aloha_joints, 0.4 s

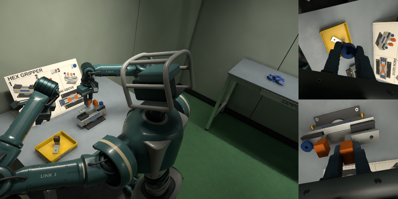R joints 97 23 -88 85 -84 95 -116, 499 -80 159, 0 0 -100, 3 100 0, 19. L joints 107 62 -69 122 -86 104 123, 409 254 302, 42 2 -91, 81 -45 37, 25. Torso joints 388. Base. Camera -244 567 916, 39 -71 -58, -80 -57 16
[1.868, 1.076, -1.211, 2.132, -1.509, 1.824, 2.154, 0.22, 1.695, 0.407, -1.543, 1.482, -1.469, 1.658, -2.026, 0.18, 0.388, 0.000, 0.000, 0.000]

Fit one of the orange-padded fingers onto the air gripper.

[1.868, 1.076, -1.211, 2.132, -1.509, 1.824, 2.154, 0.14, 1.690, 0.407, -1.545, 1.483, -1.473, 1.655, -2.025, 0.09, 0.388, 0.000, 0.000, 0.000]
